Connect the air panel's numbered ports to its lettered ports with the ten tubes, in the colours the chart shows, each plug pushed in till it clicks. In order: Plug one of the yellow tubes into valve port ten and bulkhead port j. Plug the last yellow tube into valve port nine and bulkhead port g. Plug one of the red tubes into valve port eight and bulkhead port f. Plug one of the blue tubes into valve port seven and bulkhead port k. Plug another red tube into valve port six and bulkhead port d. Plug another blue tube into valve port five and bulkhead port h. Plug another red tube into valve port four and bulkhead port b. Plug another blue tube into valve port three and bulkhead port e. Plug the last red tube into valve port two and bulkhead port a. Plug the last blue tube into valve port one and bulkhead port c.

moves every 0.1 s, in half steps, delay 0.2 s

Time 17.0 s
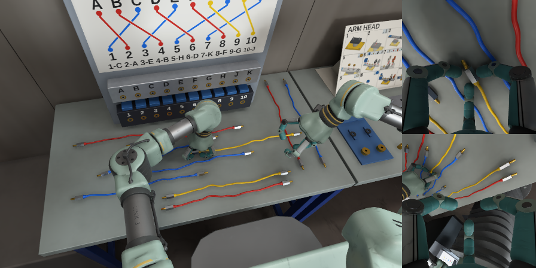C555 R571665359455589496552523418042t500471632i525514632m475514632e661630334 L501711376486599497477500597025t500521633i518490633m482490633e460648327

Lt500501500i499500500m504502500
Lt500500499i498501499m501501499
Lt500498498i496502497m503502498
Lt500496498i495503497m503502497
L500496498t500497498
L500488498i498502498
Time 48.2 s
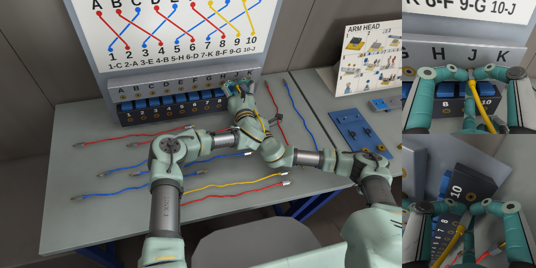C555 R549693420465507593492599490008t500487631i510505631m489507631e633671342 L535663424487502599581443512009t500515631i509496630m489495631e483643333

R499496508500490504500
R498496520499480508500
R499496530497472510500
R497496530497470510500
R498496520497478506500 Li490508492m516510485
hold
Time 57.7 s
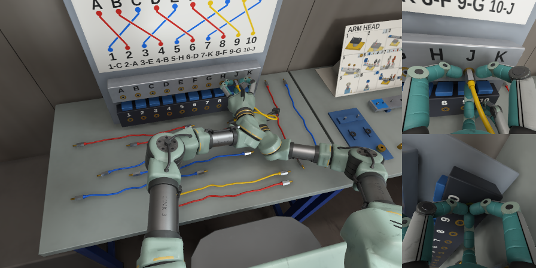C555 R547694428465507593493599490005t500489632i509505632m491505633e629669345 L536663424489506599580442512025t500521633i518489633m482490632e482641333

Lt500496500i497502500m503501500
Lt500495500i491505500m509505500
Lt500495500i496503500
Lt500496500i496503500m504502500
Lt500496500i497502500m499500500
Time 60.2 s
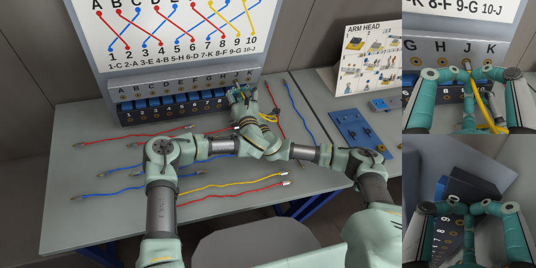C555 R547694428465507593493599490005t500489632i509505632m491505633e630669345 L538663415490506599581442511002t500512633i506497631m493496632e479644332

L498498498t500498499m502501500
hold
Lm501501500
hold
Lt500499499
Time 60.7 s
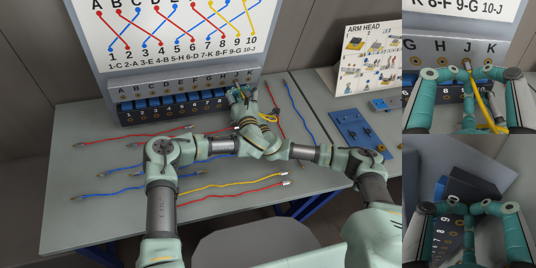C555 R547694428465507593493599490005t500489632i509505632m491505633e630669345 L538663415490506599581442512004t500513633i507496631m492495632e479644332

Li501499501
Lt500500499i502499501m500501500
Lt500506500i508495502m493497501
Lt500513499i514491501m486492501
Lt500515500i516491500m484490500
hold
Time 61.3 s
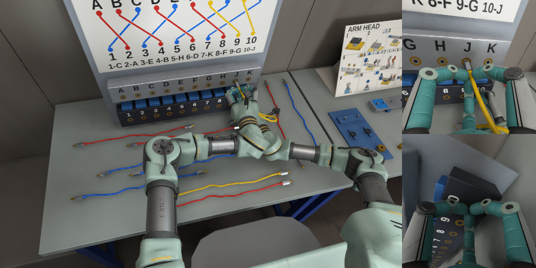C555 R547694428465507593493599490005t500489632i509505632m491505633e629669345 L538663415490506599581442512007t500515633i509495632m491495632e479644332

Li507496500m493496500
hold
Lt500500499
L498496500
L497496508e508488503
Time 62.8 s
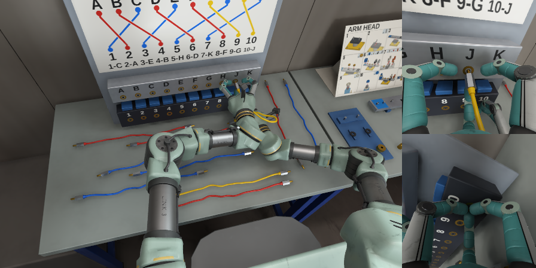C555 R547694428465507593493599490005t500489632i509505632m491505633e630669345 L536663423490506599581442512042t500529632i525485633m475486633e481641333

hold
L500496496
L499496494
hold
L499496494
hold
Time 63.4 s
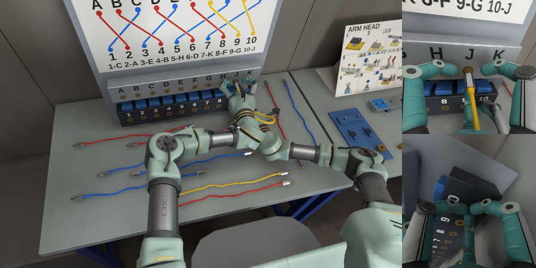C555 R547694428465507593493599490005t500489632i509505632m491505633e630669345 L536663422490506599581442511042t500529632i525485633m475486633e481641333

hold
L498496502t500494500i496503500m504503500
L497496506
Li495503500m504502500
Lt500497500i495502500m504502500
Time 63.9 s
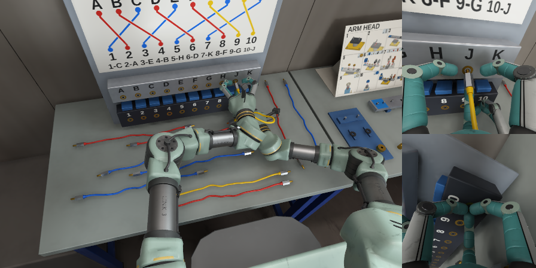C555 R547694428465507593493599490005t500489632i509505632m491505633e630669345 L536663423490506599581442512038t500526632i524486633m476487633e481641333

Lt500498500
Lt500502500i499501499m501500499
Lt500499499i495503498m505503498
Lt500497500i496502500m504502500
Lt500489501i491505501m510506501
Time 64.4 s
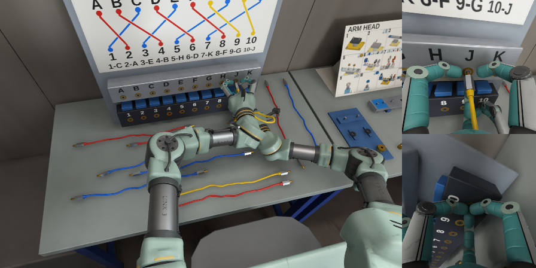C555 R547694428465507593493599490005t500489632i509505632m491505633e630669345 L536663423490506599581442511028t500523632i519489632m481489632e482640333

Lt500489501i497502501
Lt500491500i496503500m499499500
Li497502500
Lt500500498i496502497m506503496
Lt500499497i493504495m511507494
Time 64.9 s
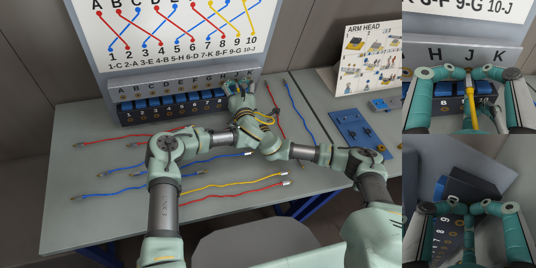C555 R547694428465507593493599490005t500489632i509505632m491505633e630669345 L536663423490506599581442512012t500512633i512493633m486492634e482640333

Lt500498497i493504494
Lt500496496i492504494m510506494
L499496492t500495497
L501496486i492504495
L502496480m510505494
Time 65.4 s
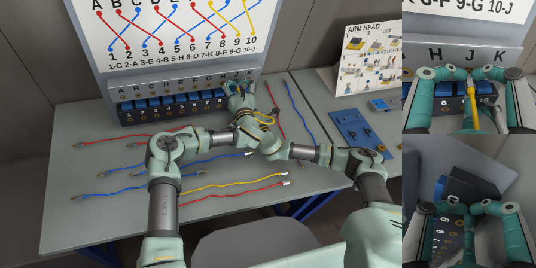C555 R547694428465507593493599490005t500489632i509505632m491505633e630669345 L536663423490506599581442512009t500512631i510495632m488494632e481640333

L502498478
L502496476
L503498474
L505496469
L507498467
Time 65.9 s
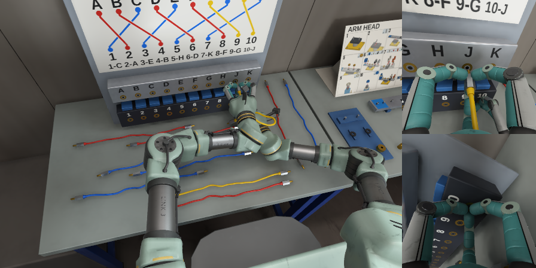C555 R547694428465507593493599490005t500489632i509505632m491505633e630669345 L537663420490506599581442511009t500512631i511495632m488494632e480641333

L503498474
hold
hold
Lt500496497i493504495m509505494
hold
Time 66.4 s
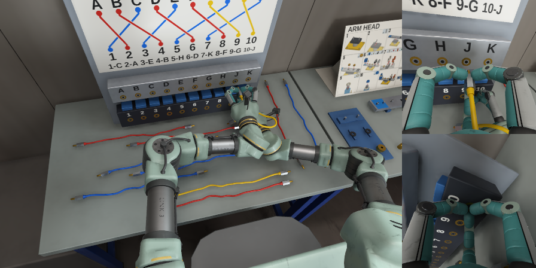C555 R547694428465507593493599490005t500489632i509505632m491505633e630669345 L538663415490506599581442512009t500512631i511495632m488494632e479643333

R500496496t500496500i504502500m496502500 L501496494498500500500
R505496485t500488500i511507500m489506500 L502494482492500497500
R511496473t500482500i516509500m484509500 L507494463485498491500
R523496452 L506490437472498485500
R532496435t500492500 L506486413460496480500e484500498
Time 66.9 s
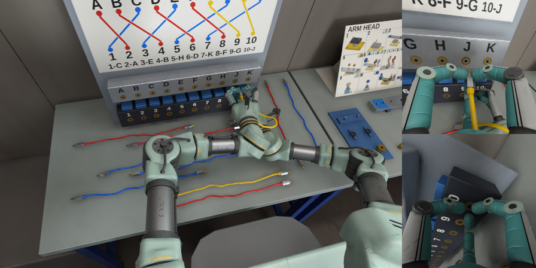C555 R548694426465507593493599490024t500479633i517510632m483510633e631669344 L539663413490510599579441514009t500513631i511496632m488494632e479643332

R539496420 L500478396452494477500t500495497i492505494m510506493
R540496416 L493474386448492477500t500494496i491506493m511507492
R539496420e549502467 L489472389446490477500t500493496i490506492m512508491
R535498428e541500470 L486470393448490479500i489506492e496474502
R529496441e534498477 L482470397448488479500e488436505
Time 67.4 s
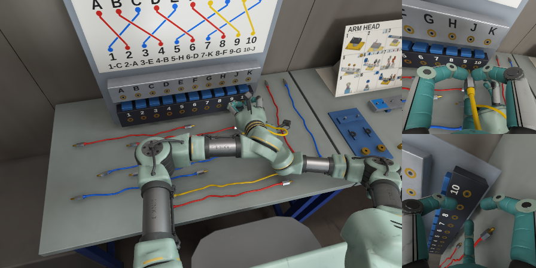C555 R556694412465507593493599490042t500471633i525514633m475515633e640671338 L539660393491541591569437536009t500513631i511496631m489494632e476644332

R522496454498500500500 L476468400448488481500
R518490460492498499500 L463464403446484481500
R518482462484496496500 L449458408444482481500
R520468458471492493500 L438456418444482481500
R525458451461488490500 L433456426444482483500i490505494
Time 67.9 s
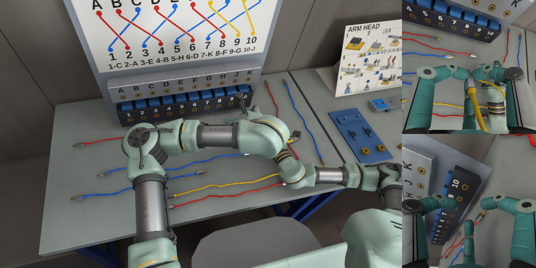C555 R562693400464511593494599485042t500471633i525514633m475515633e650669332 L533654369493577564554449567008t500513632i511497631m489494632e469624331

R529452445452484486500 L432456436449482487500
R530450441449482487500 L432458442453482488500t500492495i488504492m514507491
R530450439447480487500 L437460448457484490500e445458467
R530452441447480489500 L439464454461486490500
R529456445449480489500 L448472461465488493500
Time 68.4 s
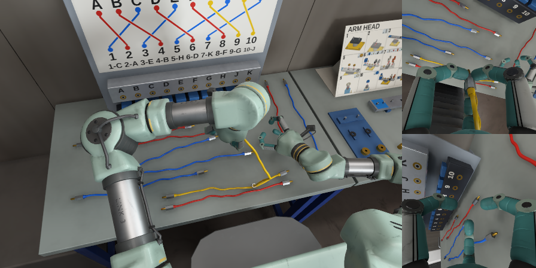C555 R568685389458541581504590456042t500471633i525514633m475515633e660653331 L520647355496594533541471587008t500513631i511496631m489494632e457610325

R527458449453478490500 L455480466469488495500t500494496i490503494m511506492
R526460453455478490500 L459486470474490497500t500495497i492502495m509505493
R524460456457478490500 L463492473478492496500m509505494
R524460456457476490500 L468502481482494498500
R524460454455474488500 L475514486488496497500
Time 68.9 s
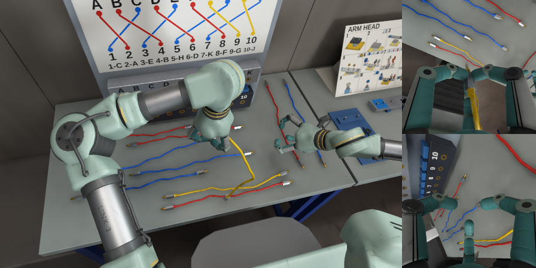C555 R574677377451570553520568429042t500471633i525514633m475515633e669634324 L510642347499600509531491595009t500513632i511496632m489494633e448603319

R523460452453472488500 L477524492490496499500
R519460450453472488500 L479532494
R507464449457470488500 L476542498496498500500
R493470450461472490500 L472550499
R466486457471480491500 L461550496
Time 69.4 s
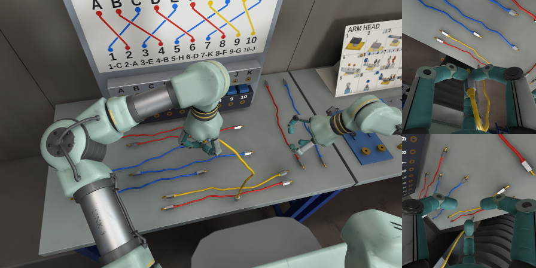C555 R580669366451586516540539417042t500471633i525514633m475515633e671625323 L505647345500600501528499596009t500513632i511496631m489493633e443606317

R440502466481490494500e455482553 L449542491
R419516472e449488557 L440530486
R411520474e439492560 L438522484
R411520476e439498558 L448516485
R418518478e439500554 L463510488
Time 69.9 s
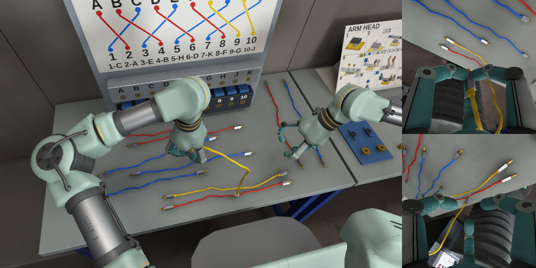C555 R570669358455589496551522417042t500471633i525514633m475515633e663621332 L495657343500600500528500596009t500513632i511496631m488494633e435615314

R434514482e448500543 L479506492
R452510486
R473504491
L500496498
hold
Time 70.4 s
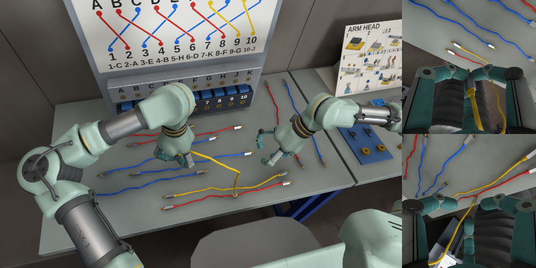C555 R554673354455589496551522417042t500471633i525514633m475515633e651620342 L488659342500600500528500596009t500513632i511496631m488494633e429618309

hold
hold
hold
hold
R500498498
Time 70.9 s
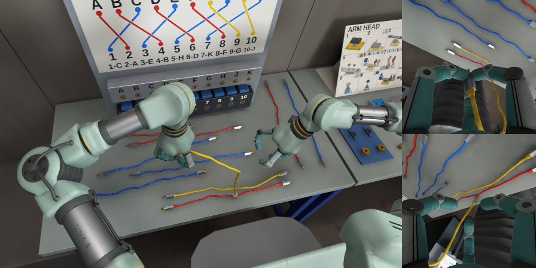C555 R554673354455589496551522417042t500471633i525514633m475515633e649620343 L488659342500600500528500596009t500513632i511496631m488494633e429618309

R500498500
L500498498
R500498498
hold
hold
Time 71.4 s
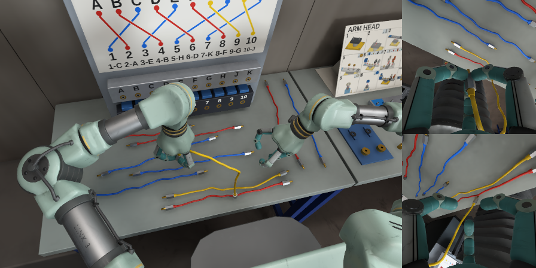C555 R554673354455589496551522417042t500471633i525514633m475515633e650620343 L488659342500600500528500596009t500513632i511496631m488494633e429618309

hold
hold
hold
R493512491502492498500
R486530479502484496500
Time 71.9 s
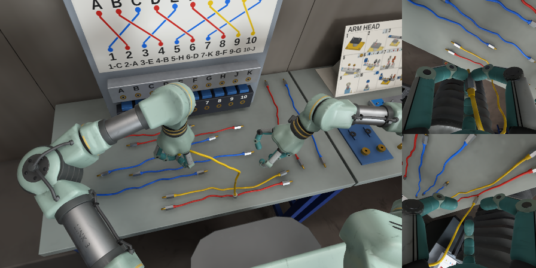C555 R554673354455589496551522417042t500471633i525514633m475515633e650620343 L488659342500600500528500596009t500513632i511496631m488494633e429618309

R472560464503470494500
R461582453503458492500
R454600444503450492500
R450604440503448492500
R450596442503452494500
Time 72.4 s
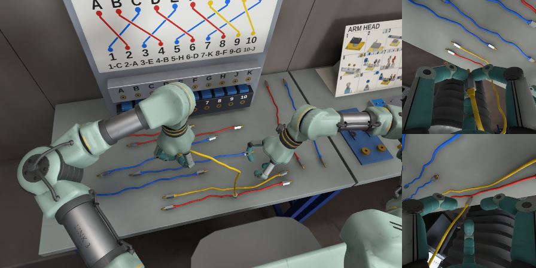C555 R549684348460591489567521429042t500471633i525514633m475515633e644625347 L489659342500600500528500596009t500513632i511496631m488494633e429618309

R448582445501460494500
R451556452502474496500
R454536458502486498500
R465516469
R474508478
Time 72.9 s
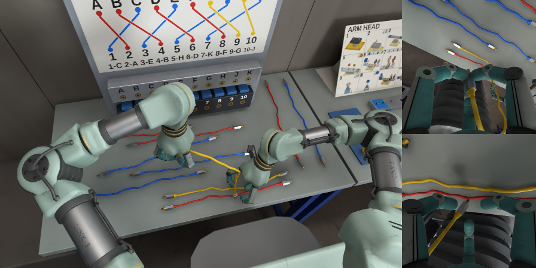C555 R538703336469593479587518453042t500471633i525514633m475515633e627638355 L488659342500600500528500596009t500513632i511496631m488494633e429618309

hold
R493500495
Re498492502
hold
R502496498
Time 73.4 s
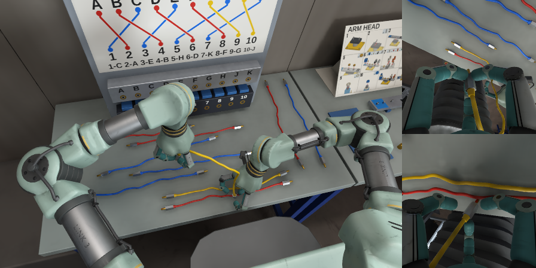C555 R534705333470593480587518454042t500471633i525514633m475515633e620640357 L488659342500600500528500596009t500513632i511496631m488494633e429618309

hold
hold
hold
R500498498t500509500i494497500m506496500
Rt500514500i490494500m511494500
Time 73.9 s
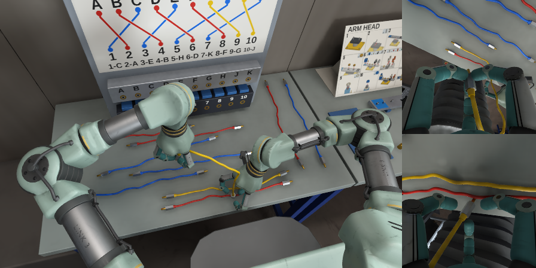C555 R534705333470593480587518454042t500471633i525514633m475515633e620639357 L488659342500600500528500596009t500513632i511496631m488494633e429618309

Rt500513500i490494500m511494500
Rt500509500i489494500m511494500
Rt500507500i495498500m505497500
Rt500495500i495498500m500499500
Rt500499498i497498498m503498497
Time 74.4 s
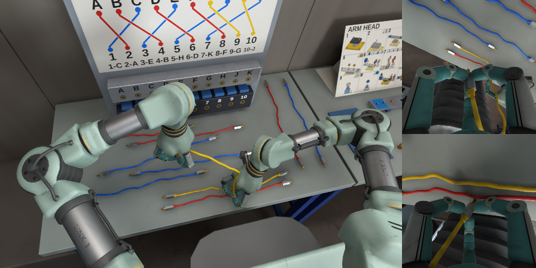C555 R534705333470593480587518454014t500486633i513508633m487508634e620639357 L488659342500600500528500596009t500513632i511496631m488494633e429618309

Rt500504495i490494493m511493492 Li492504496
Rt500512492i485491487m517490486
Rt500514491i484491485m518490485
R500494498i485492487
R502484498t500512492m516490487
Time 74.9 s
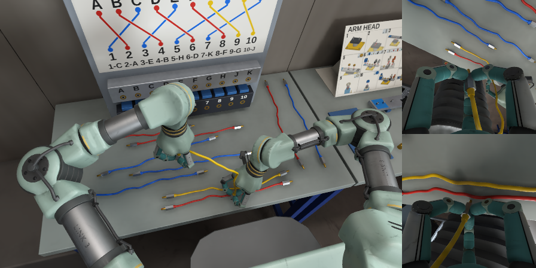C555 R534705333470593480587518454010t500485631i510505631m489506631e620639357 L488659342500600500528500596009t500513632i511496632m489494633e429618309

R502470502t500511493m516490487 L508496501504502500500
R507454507504504502500i486492488 L523496512510504501500t500495497
R516446523513510505500 L549496527520508502500i493503495e537516535
R531448547525520510500 L577496547535514505500e561524552
R547456574538532514500 L600496563545520508500i492502496e578532563
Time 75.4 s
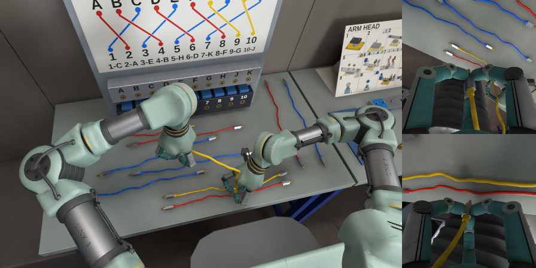C555 R534700334469593481586520454009t500486631i509506631m489506631e620636357 L490659343500600504530497595009t500513632i511496632m489494633e430618310

R561468597548542520500t500510493m515491488 L616496573551522511500e597538569
R571474612555548525500 L622496577555522513500i491503495m510506493e607540566
R574480620557548529500 L624496579557522513500t500494497i490504494m511506492e616548561
R572482622557548533500 L624496579558522515500t500493496i489504493m512507491
R570482622558548535500 L620496579556522517500
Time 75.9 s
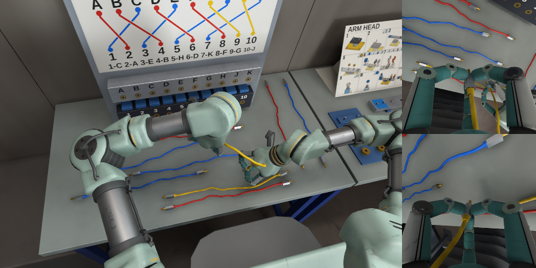C555 R545692354456587521567547443009t500486631i509506631m489506631e638632351 L513659360495592538545468584009t500513632i511496632m489494633e448624323

R564484620558546535500 L614498579556520519500
R555488617558544537500 L600498581554518521500m512507492e607564522
R539494615556540537500 L580494585554516521500e583570510
R515506613554536539500 L549490594552514521500
R489514614552532537500 L520490603554512523500e526560496
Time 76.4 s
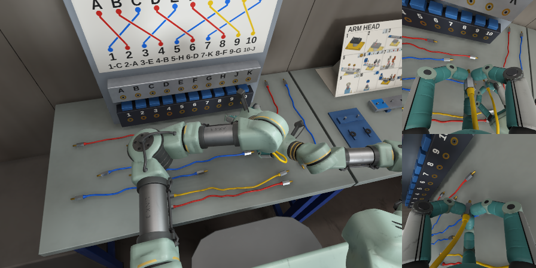C555 R560688383453555569530584454009t500486631i509506631m489506631e656646337 L538658380493568572562446557008t500512632i510496632m489494633e474635332

R465524612550530535500 L492498609557510525500t500494496i490504494m511506492
R450528603543524532500 L478512607561508524500
R446524584530518523500 L473526593558506521500i491504494
R451518559519510514500 L479534572552504517500
R463508538509506507500 L484534548539504512500
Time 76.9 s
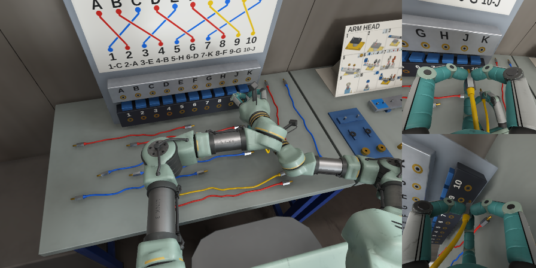C555 R556691409462514591497599484009t500486631i509506631m489507631e647667335 L541657404490532594575441528008t500512632i511496632m489494633e480645332

R476504520 L489526529529502509500
R487500511 L492514517516502504500t500495497i492503495m510505493
L493506509t500496498i493502496m508505495
L496500502504500500500
L496500500
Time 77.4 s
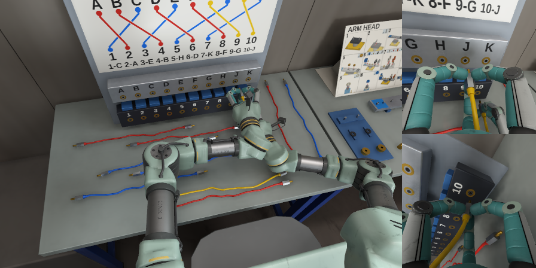C555 R550693416465507593492599490009t500486631i509506631m489507631e636675338 L539663413490507599581442512009t500513632i511496632m489493633e479649331

R498496498
R498496498
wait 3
R498496496 L497496494
hold
hold
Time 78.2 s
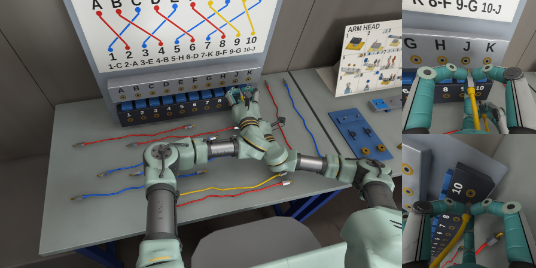C555 R550693417465507593492599490009t500486631i509506631m489507631e636675338 L538663414490506599580442512009t500513632i511496632m488494634e479649331

hold
L498496498
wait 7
Li494502497m508504495
hold
hold
hold
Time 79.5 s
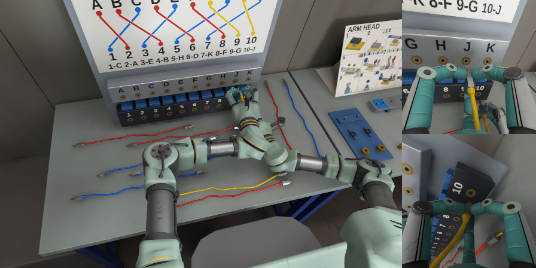C555 R550693417465507593492599490009t500486631i509506631m489507631e636675338 L538663414490506599580442512009t500513632i511495632m488494634e479649331

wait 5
R497496506 L496496504498500500500
R495498515t500510494m515490488 L495496513496498498500
R496498522500498500500 L492496523494498499500
R496498524 L493498527492498499500
R498496518 L493498527492498499500
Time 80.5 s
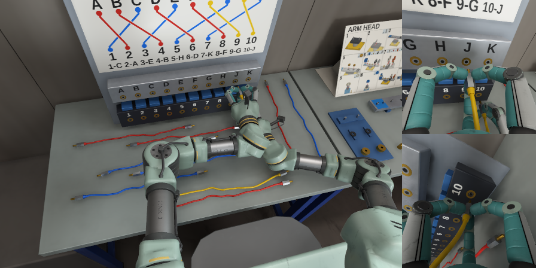C555 R550693419464507593492599490009t500486631i509506631m489506631e635675339 L538663416489508599580442514009t500513632i511495632m488493634e479648332

L494498523492498499500
R498498500 L495498513
hold
hold
hold
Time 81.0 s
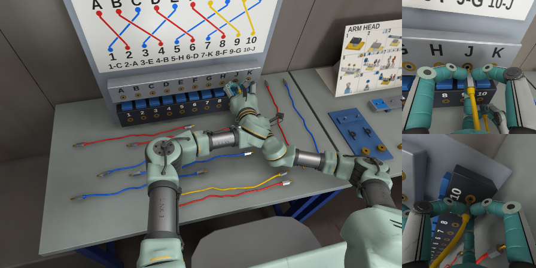C555 R549693422464507593492599490009t500486631i509506631m489506631e634674340 L537663421488513598580442517009t500513632i511495632m488493634e481645332

hold
R500496498 L498496498
R500496500i487493489m514490488 L496496498
R498496502 L496498502
R497496506 L496498504
R495498507 L497498508
R497500508 L495496509
R497504506 L495496509
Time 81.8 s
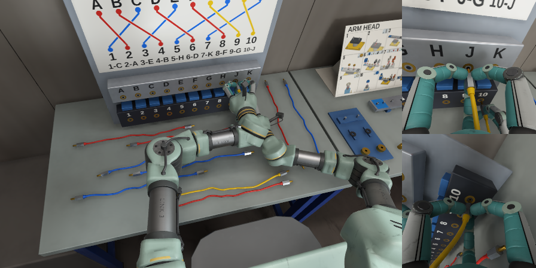C555 R549693423464507593492599490009t500486631i509506631m489506631e633674340 L536664422488514598580442517009t500513632i511495632m488493634e481645332

R497504506 L496496504
hold
hold
hold
R497502506
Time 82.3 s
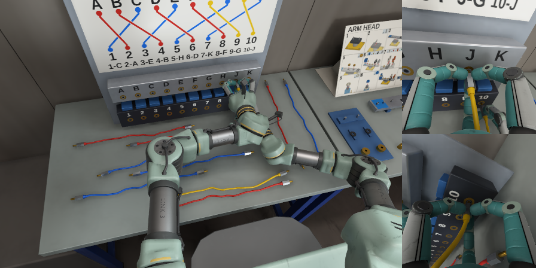C555 R549694424464506593492599491009t500486631i509505631m489506631e632674341 L536663423488513598580442517009t500513632i511495632m488493634e481644333

R495502511 Li492503496m509505494
R494502517 Lt500495497i492503495m510505493
R494500519 Lt500496498i494502497m508504495
R494500519
R494498521t500512493i487493490m515490488
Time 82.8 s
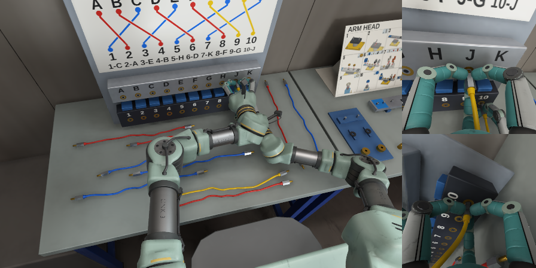C555 R548694426464506593492599490009t500485631i509505630m489506631e632674341 L536663423488513598580442517009t500513632i511496632m488493634e481644333

R494498519 L498498500
hold
hold
R497496508
Lt500495497i492503496m509505494
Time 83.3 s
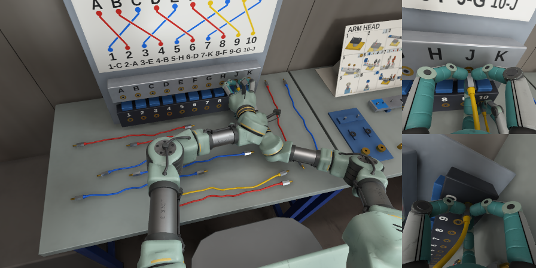C555 R548695427464506593492599490009t500485631i509505630m489506631e630674342 L536663423488513598580442517009t500513633i511495633m488493634e481644333

R497496506t500512491 Li492503495m510505493
R498494496
R499494488
R499494486
R499494486 Lm510506493
Lt500494496i491503495
Rt500512491i487493490m514490488
Rt500512492i488494491m513491489
